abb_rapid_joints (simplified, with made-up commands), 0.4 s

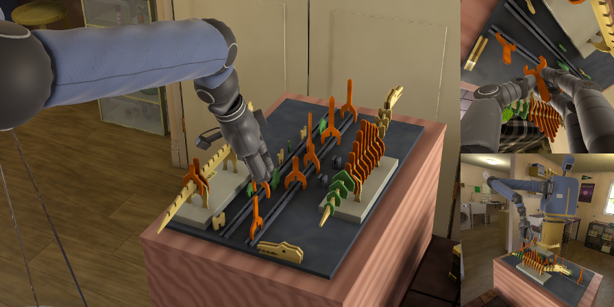R joints 92 79 -112 125 -48 -15 44, 628 -414 142, 35 23 -91, 5 96 26, 0, tips 0 -12 176, 15 14 178, -15 4 175. Torso joints 841. Base. Camera 284 -1552 927, 20 82 -53, 96 -27 -5
MoveAbsJ [92.0,79.1,-112.0,124.6,-47.9,-14.9,43.7], v10, fine, tool0;
g_MoveTo 0.0;
Set_thumb [0.0,-12.1,175.9];
Set_index [15.2,13.7,178.1];
Set_middle [-15.2,4.2,175.2];
Set_torso [841.3];
Set_base [0.0,0.0,0.0];

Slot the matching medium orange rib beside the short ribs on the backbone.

MoveAbsJ [94.3,78.8,-109.7,133.8,-54.4,-13.7,43.7], v300, fine, tool0;
Set_thumb [0.0,-6.3,173.2];
Set_index [15.2,5.1,175.0];
Set_middle [-15.2,3.7,175.0];
